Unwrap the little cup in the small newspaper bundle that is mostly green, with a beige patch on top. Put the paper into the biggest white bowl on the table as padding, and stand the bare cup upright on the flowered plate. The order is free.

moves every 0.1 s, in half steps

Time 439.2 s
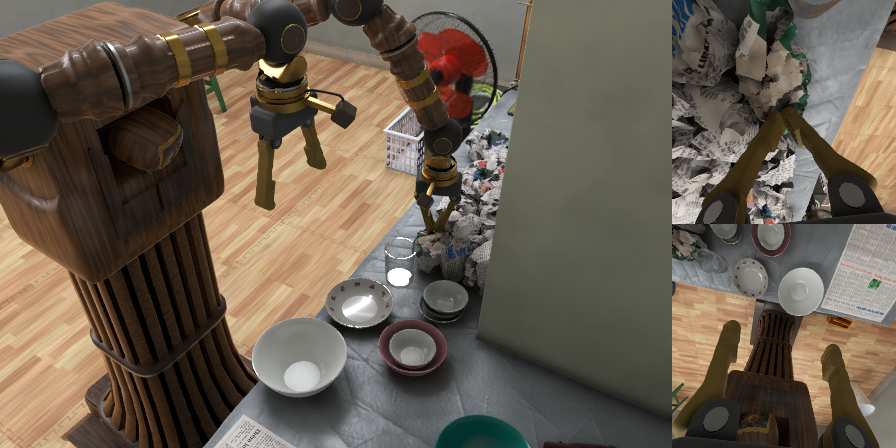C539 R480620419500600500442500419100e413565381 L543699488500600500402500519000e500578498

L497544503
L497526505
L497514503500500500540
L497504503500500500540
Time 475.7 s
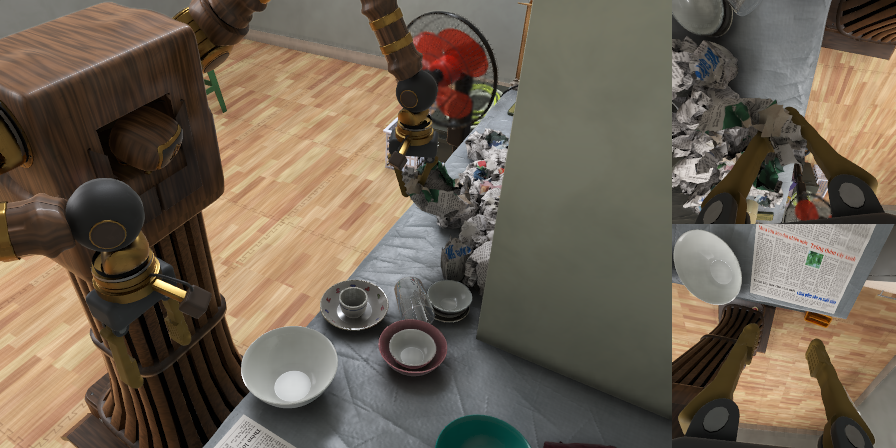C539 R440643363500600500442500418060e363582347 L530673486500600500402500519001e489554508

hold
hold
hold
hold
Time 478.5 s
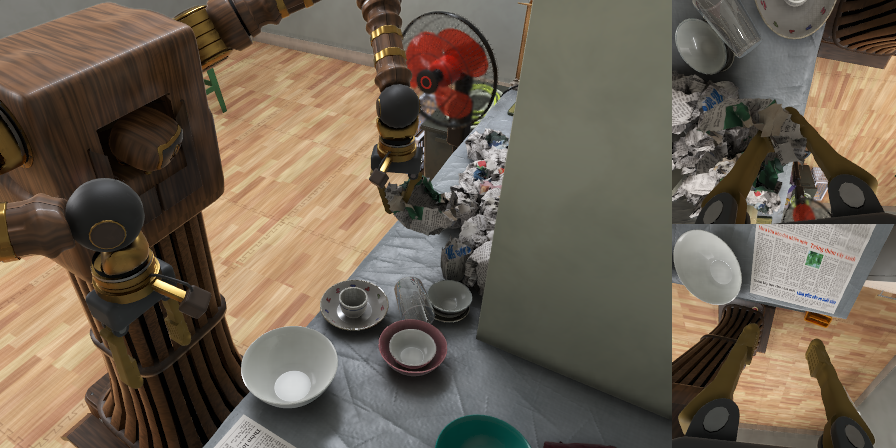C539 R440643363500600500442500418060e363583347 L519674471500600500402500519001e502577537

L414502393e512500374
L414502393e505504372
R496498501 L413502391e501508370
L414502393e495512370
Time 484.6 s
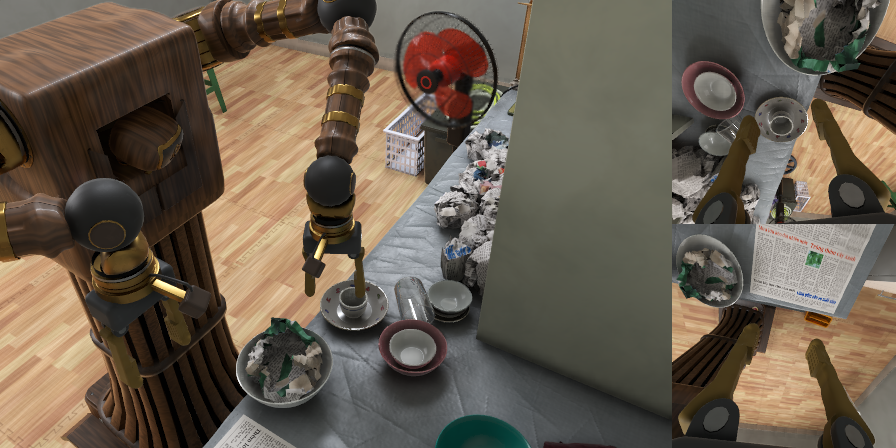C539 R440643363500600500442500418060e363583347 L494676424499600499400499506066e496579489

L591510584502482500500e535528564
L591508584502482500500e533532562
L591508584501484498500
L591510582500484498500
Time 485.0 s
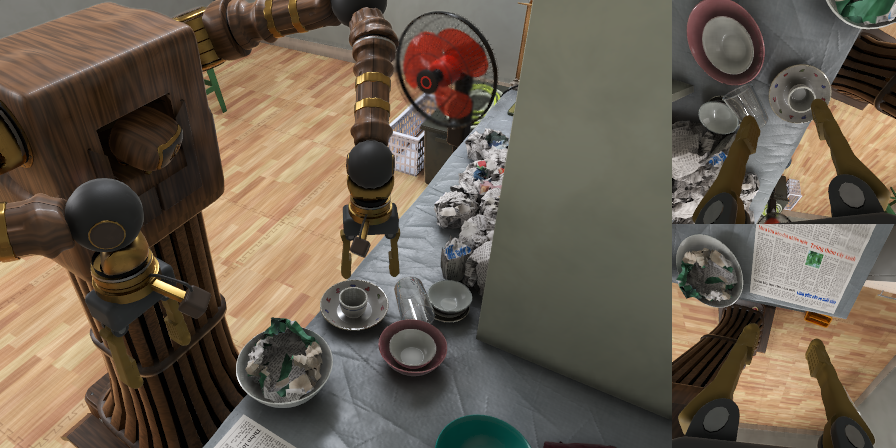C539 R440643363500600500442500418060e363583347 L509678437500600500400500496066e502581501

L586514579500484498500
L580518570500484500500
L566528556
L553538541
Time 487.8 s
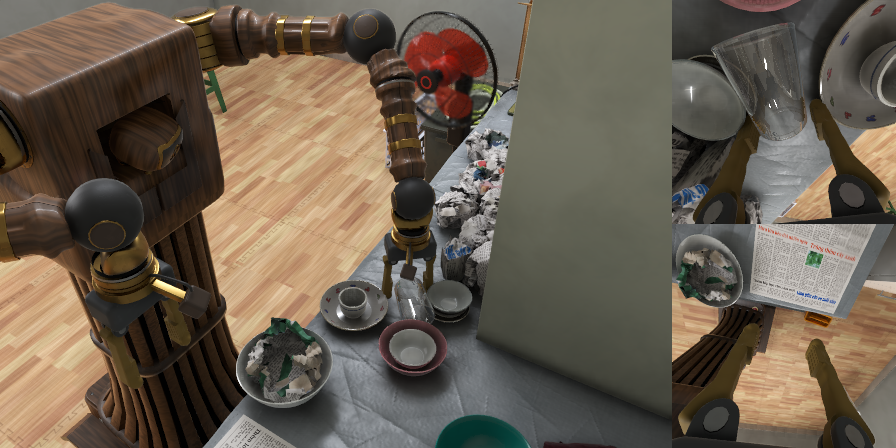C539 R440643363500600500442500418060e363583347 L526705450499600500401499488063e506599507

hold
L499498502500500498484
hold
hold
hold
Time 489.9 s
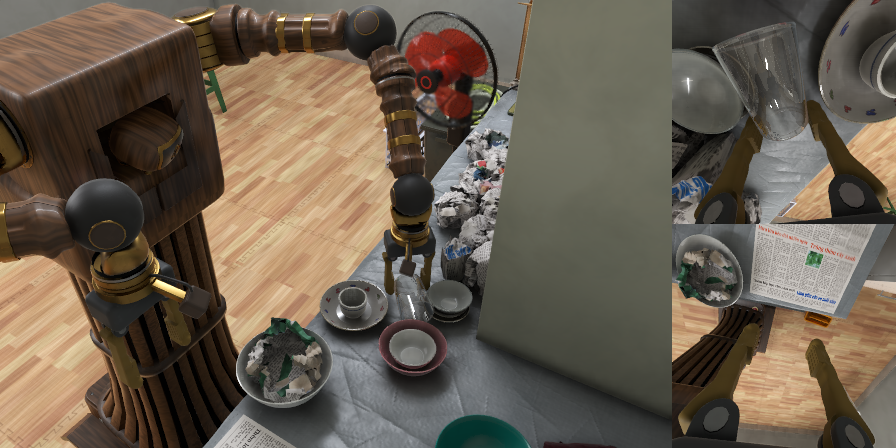C539 R440643363500600500442500418060e363583347 L526704453500600500401500487052e507597509

L492492561
L495494567
L498496564500508500500
L502496561500520500500
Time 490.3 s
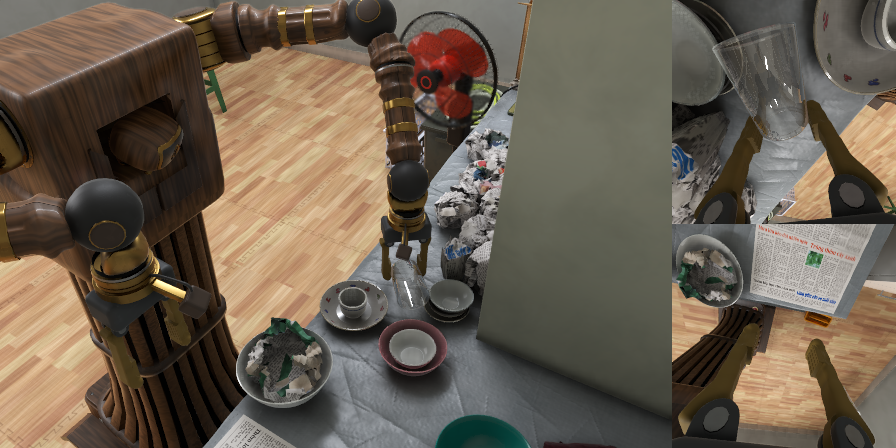C539 R440643363500600500442500418060e363583347 L525703462500600500401500488052e507594517

L506498554500532500500e504522534
L509498549500540500500
L513498546500546498500
L514498544500548498500
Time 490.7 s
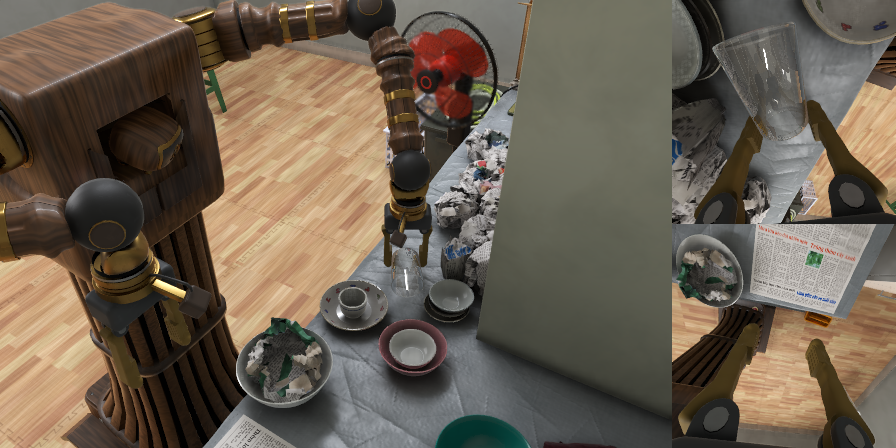C539 R440643363500600500442500418060e363583347 L527703470499600500400499508052e508595524

L516498543500548498500
L516500542502544500500
L514502536502532500500
L510506526
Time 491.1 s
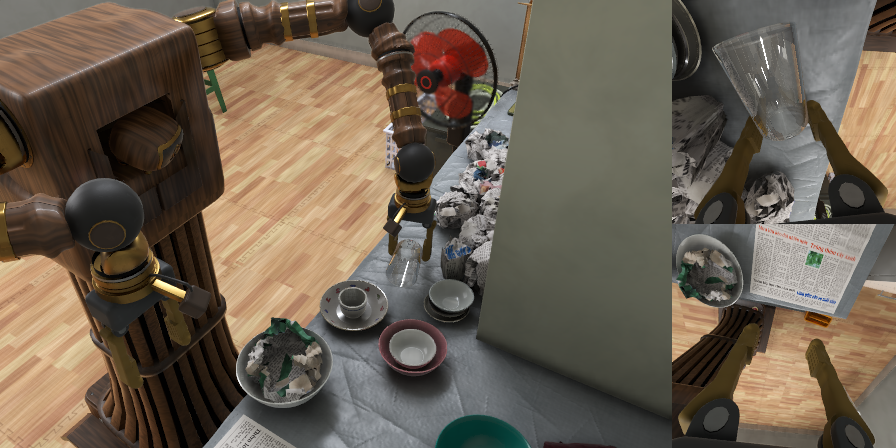C539 R440643363500600500442500418060e363583347 L530704476500600500405500532052e507595529

L506504517
hold
hold
L497498503
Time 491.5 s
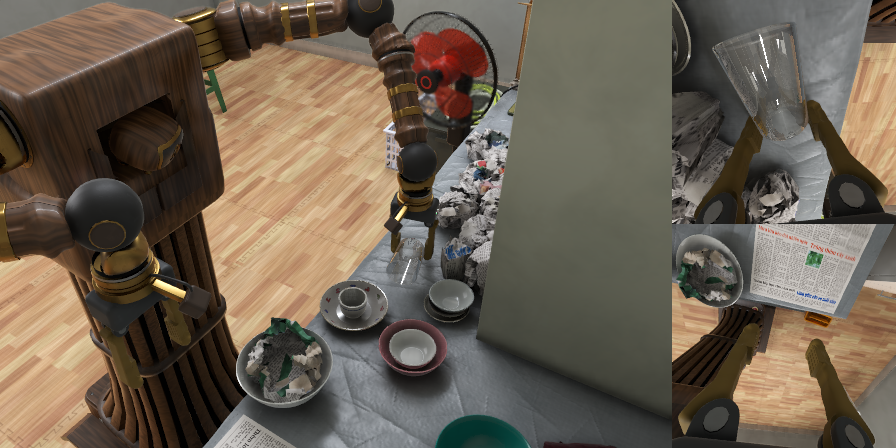C539 R440643363500600500442500418060e363583347 L531705478500600500406500535052e507596530

hold
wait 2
L497498503500500500518
hold
hold
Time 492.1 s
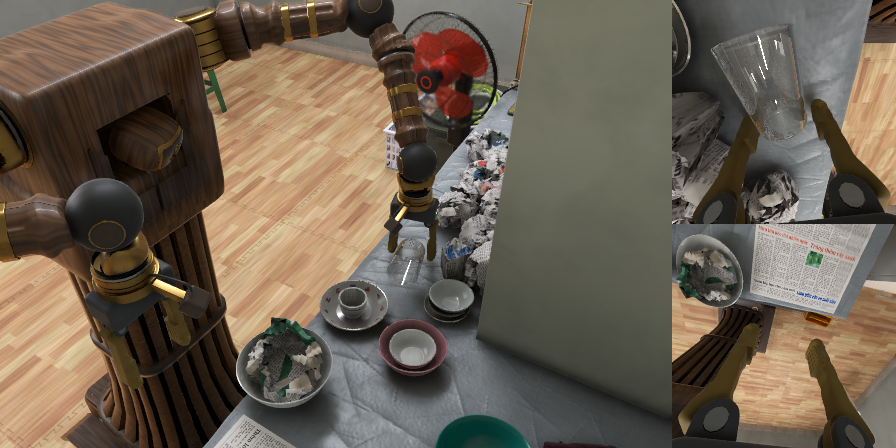C539 R440643363500600500442500418060e363583347 L531705478500600500406500535070e507596530

hold
L497498503501500498500
L495498497515500494500
L494498491528500489500e504514413
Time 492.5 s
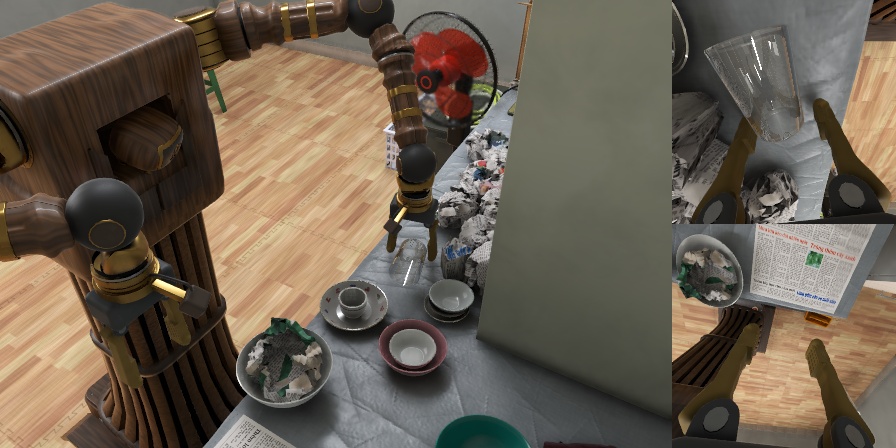C539 R440643364500600500442500418060e363583347 L531705478501600503406500535070e507596529

L492498485540500485500
L491496486545500481500
L491496486547500481500
L491496486549500480500
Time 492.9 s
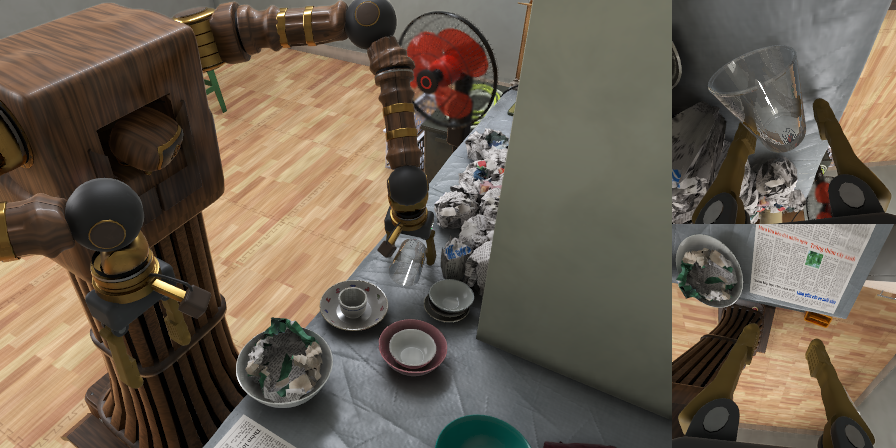C539 R440643363500600500442500418060e363583347 L530705475510596527406500534070e507595513

L490496484549500480500
L490496484549500480500
Re525504500 L491494486547502481500e465562383
Re525506500 L490494484547502483500e458574391
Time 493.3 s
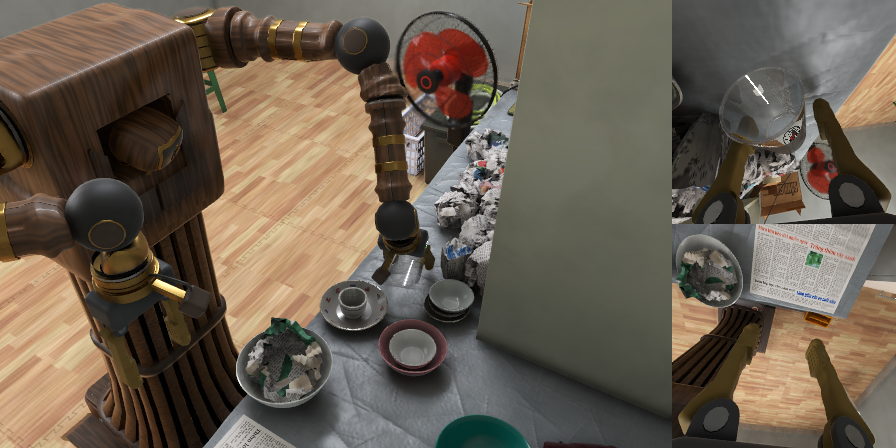C539 R440643363500600500442500418060e363583347 L529705472519584551406500535070e503598494

L490494484547500483500e454584398
L490494484545500483500
L491494490534500486500
L493494496
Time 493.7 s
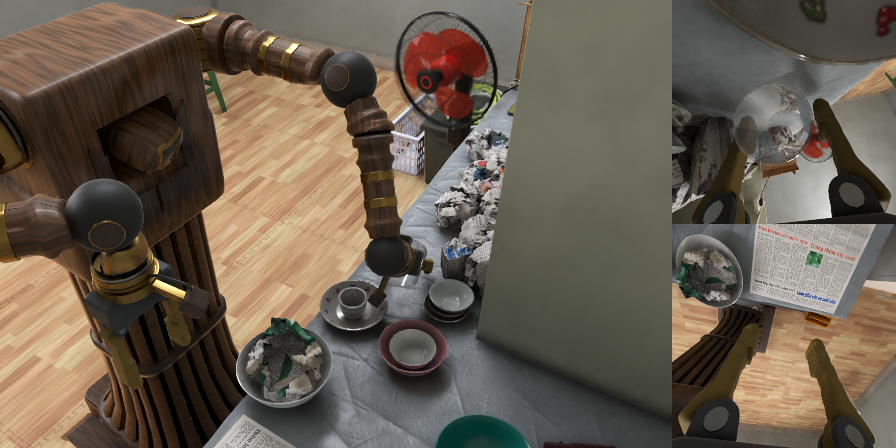C539 R440643363500600500442500418060e363583347 L528704470525568569406500534070e497607481

hold
L497496503
hold
L497498503500500500481
hold
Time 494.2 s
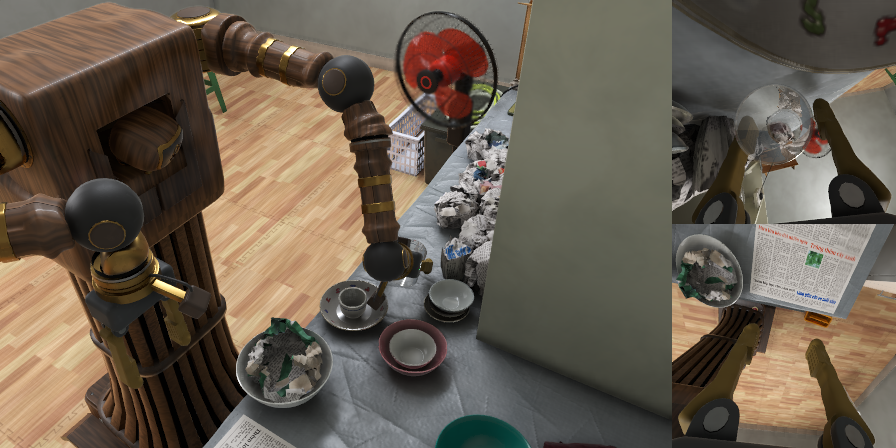C539 R440643363500600500442500418060e363583347 L528704470526567570406500534070e496608479

hold
hold
hold
L497498503500500500492
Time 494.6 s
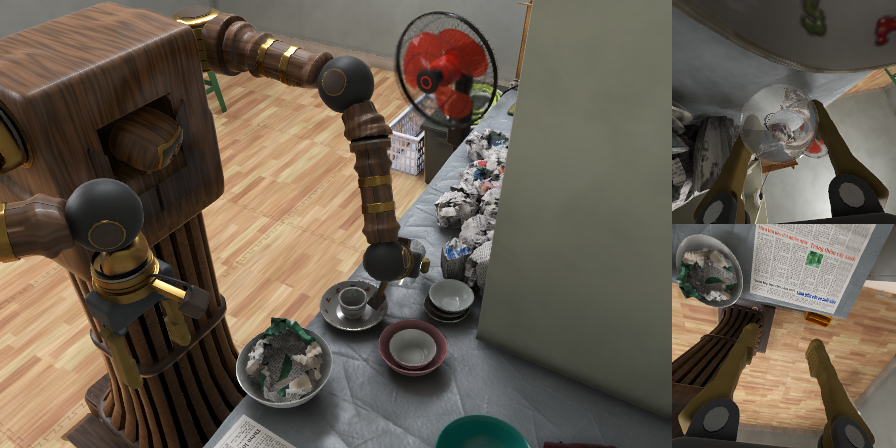C539 R440643363500600500442500418060e363583347 L528704470525567570406500534058e496608479

hold
hold
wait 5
L499482502488502503500
L496468501477500507500
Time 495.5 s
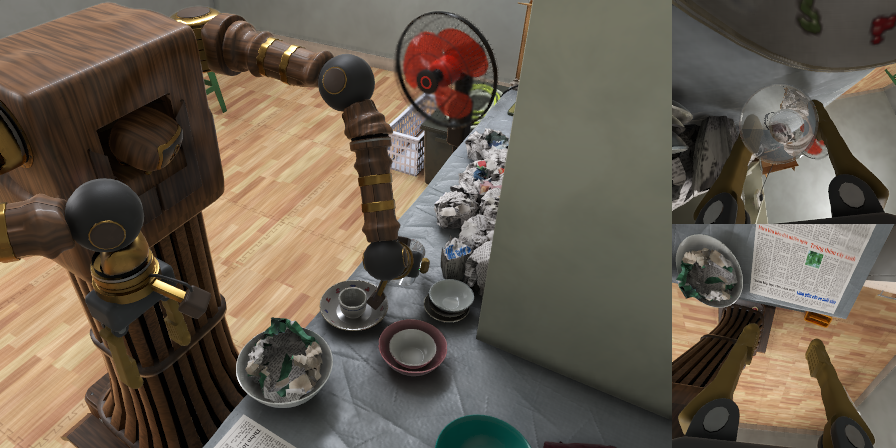C539 R440643363500600500442500418060e363583347 L528703470525569568406500535058e496607479

L495458497465498510500
L492460494460496511500
L492472492457492510500
L494482493455490508500e528480567
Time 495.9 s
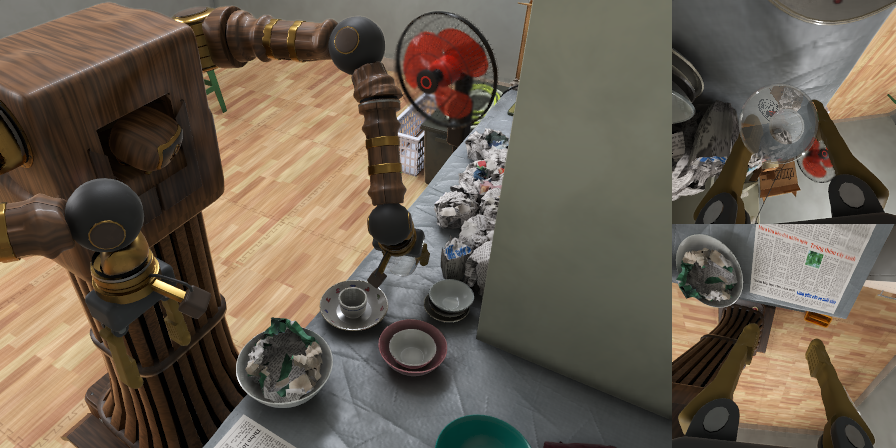C539 R440643363500600500442500418060e363583347 L527698468519583552405502532058e500596489

L494490493452488507500
L494492493452486505500
L492494494452486505500
L494492491452486505500
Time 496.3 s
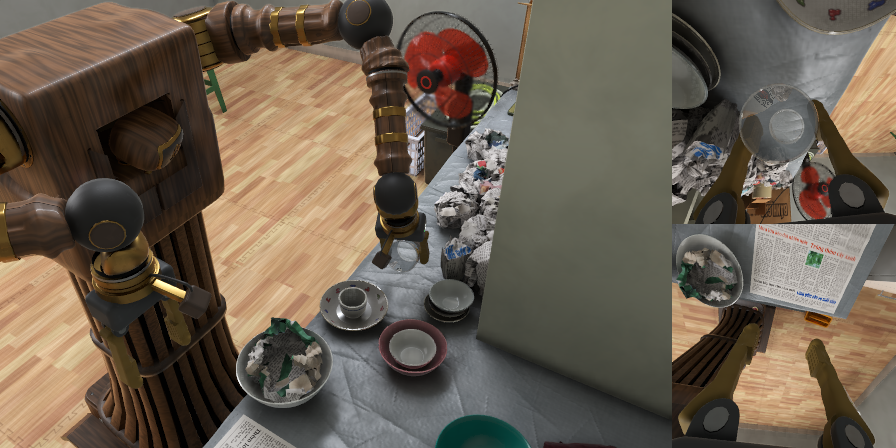C539 R440643363500600500442500418060e363583347 L526697467513594530403506524058e504590502

L492494494452486505500
L494492493452486505500
L492494492452486507500e511520575
L494492491452486507500e509526576
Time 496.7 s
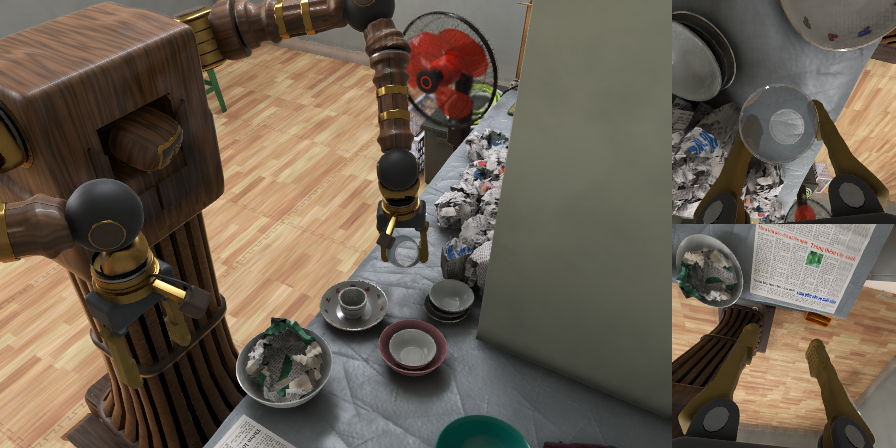C539 R440643363500600500442500418060e363583347 L526697465509599505401508515058e506588516

L492494492452486507500e507532574
L492492492452486505500e504532571
L490494492452486505500e501536567
L490492492452486505500e499540566
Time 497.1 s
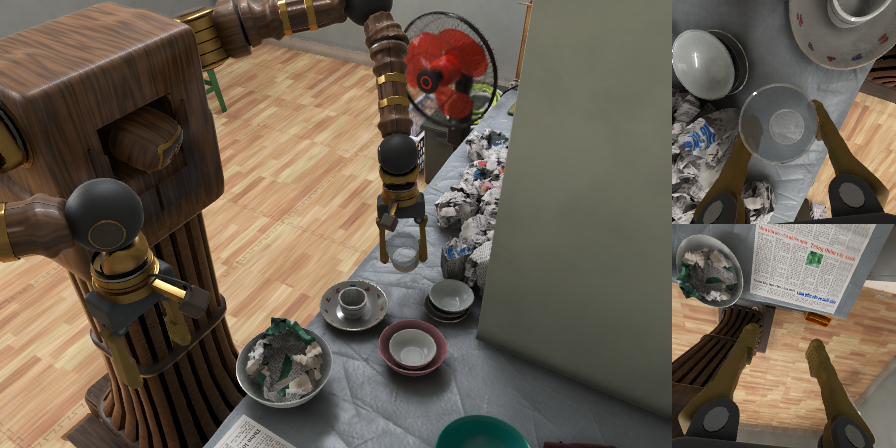C539 R440643363500600500442500418060e363583347 L525696463506598479400507505058e506591530

L492494494452486505500
L490494494452486507500
L490494494452486507500
L488494493454486506500
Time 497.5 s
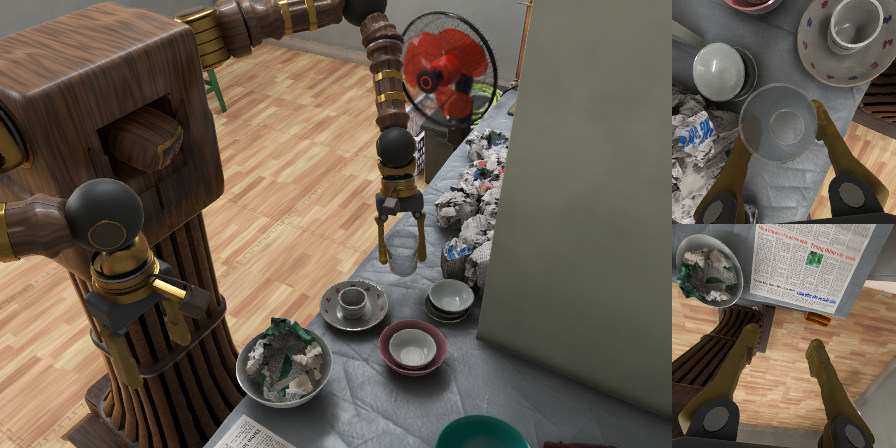C539 R440643363500600500442500418060e363583347 L524695462505589455400504496058e505596543

L488494493456486506500
L488498493460488505500
L487508495470492503500e499548513
L487522495e504540489
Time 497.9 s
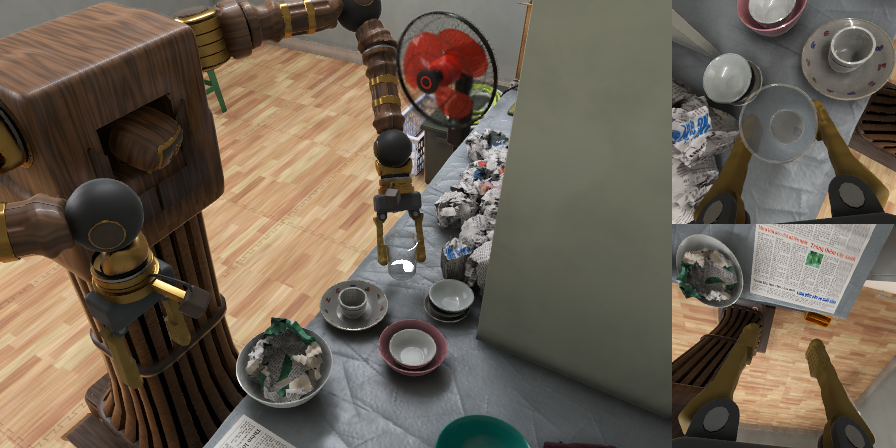C539 R440643363500600500442500418060e363583347 L524696461506578438401499490058e503601551

L487526497e509536475
L487526497e511528469
L487520499e510524471
L487516499
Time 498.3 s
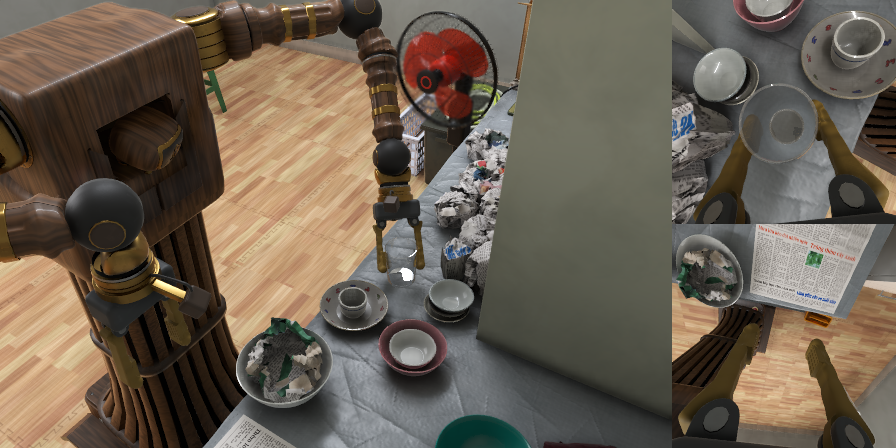C539 R440643363500600500442500418060e363583347 L524700460506577436401499490058e503605550

hold
hold
hold
L488504503502500500525
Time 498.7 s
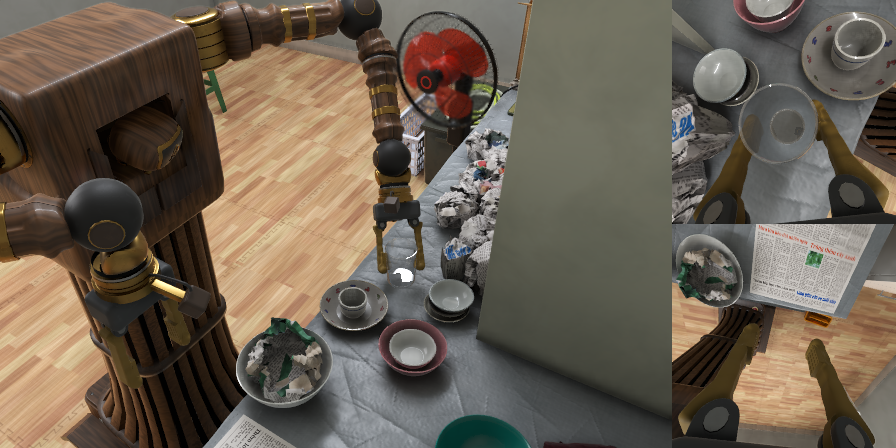C539 R440643363500600500442500418060e363583347 L524700460506577436401499490057e503605550

L488502503
L488500503
hold
hold
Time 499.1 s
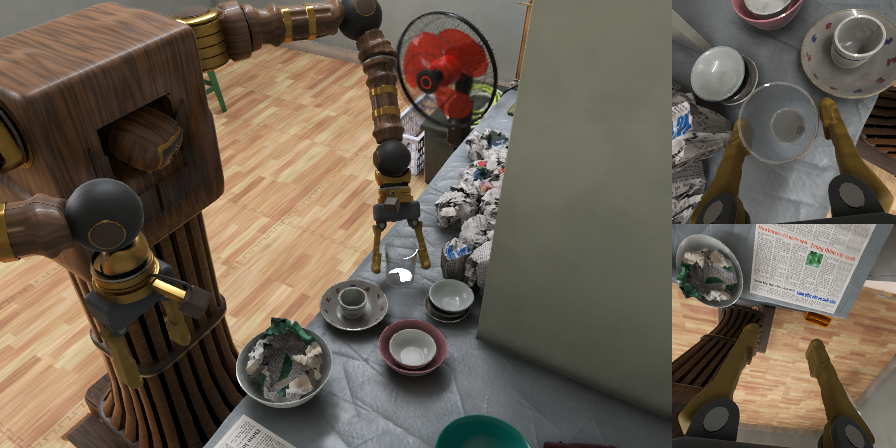C539 R440643363500600500442500418060e363583347 L524701460505577437401498490083e503605550

L488494503
L489480513500498498500
L488464527
L486450538
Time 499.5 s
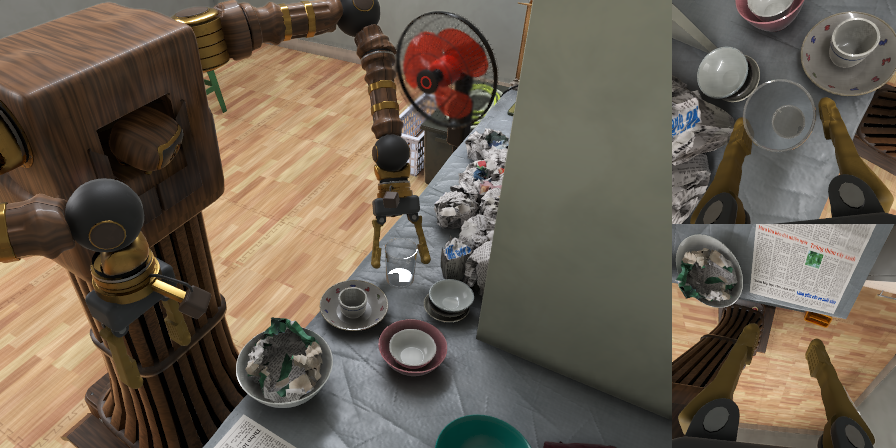C539 R440643363500600500442500418060e363583347 L524698463506577437401499489083e502604552

L486444544
L487442542
L489440540504500499500
L492434537512500499500
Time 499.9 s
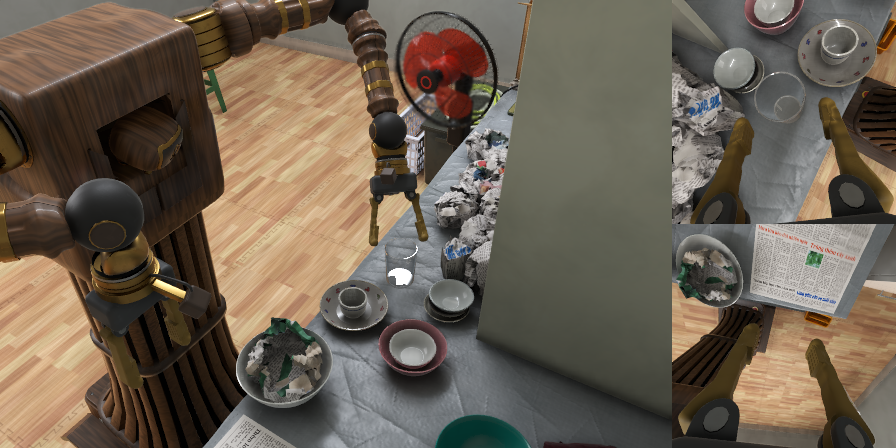C539 R440643363500600500442500418060e363583347 L523689469507578437401500489083e497602563

L494428534523500501500
L495420530533500503500
L494412526542500505500
L493408522548498505500
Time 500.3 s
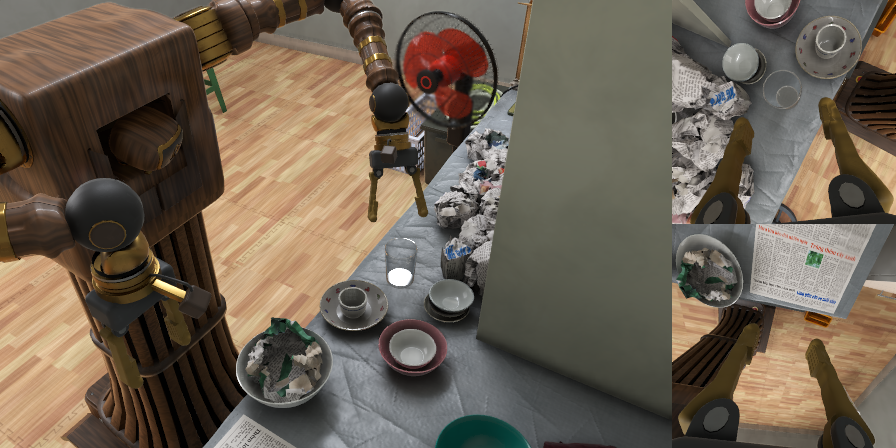C539 R440643363500600500442500418060e363583347 L523677474506587451401500489083e494597568

L494408520548498505500e527434438
L493432516536500504500
L496460511521500503500
L496484507
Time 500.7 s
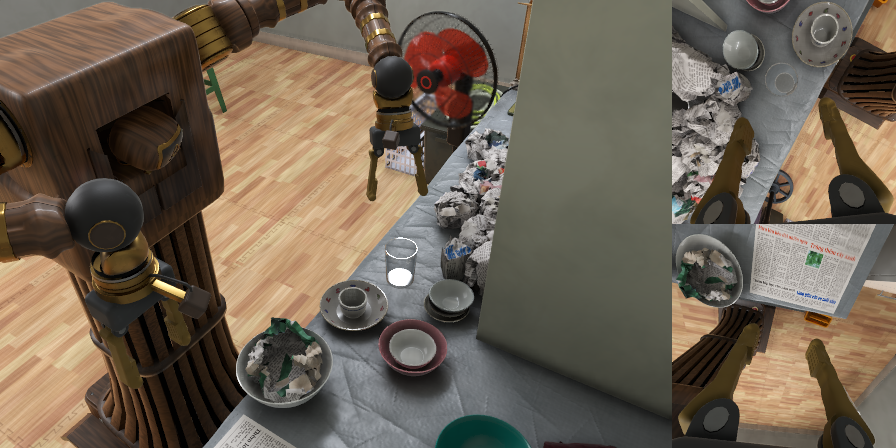C539 R440643363500600500442500418060e363583347 L522667476504595468401500488083e495589564

hold
hold
hold
hold
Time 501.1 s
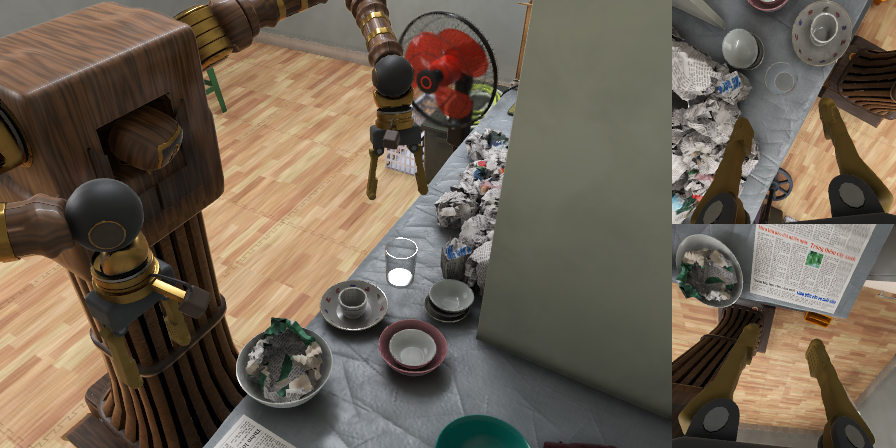C539 R440643363500600500442500418060e363583347 L522666476504595469401500488083e495589563

hold
hold
hold
hold
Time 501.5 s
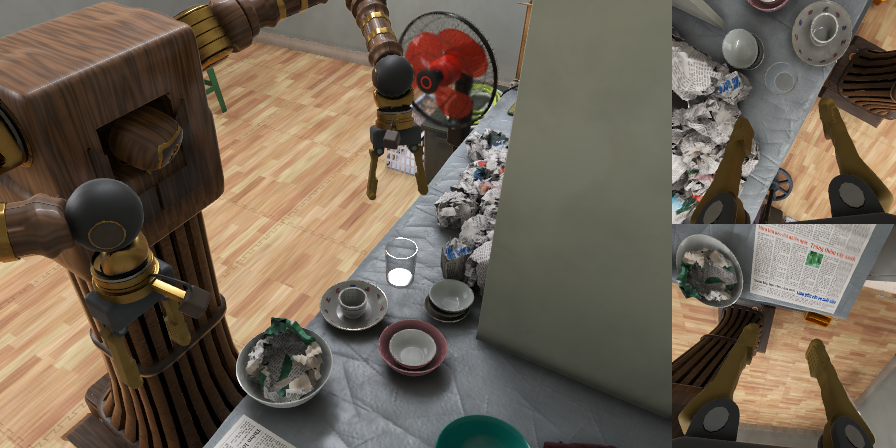C539 R440643363500600500442500418060e363583347 L522666476504595469401500488083e495589563

hold
hold
hold
hold
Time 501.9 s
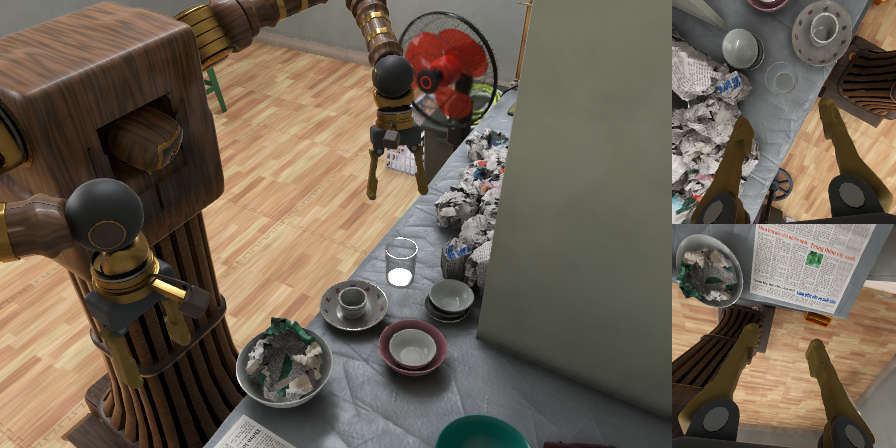C539 R440643363500600500442500418060e363583347 L522666476504595469401500488083e495589563

done
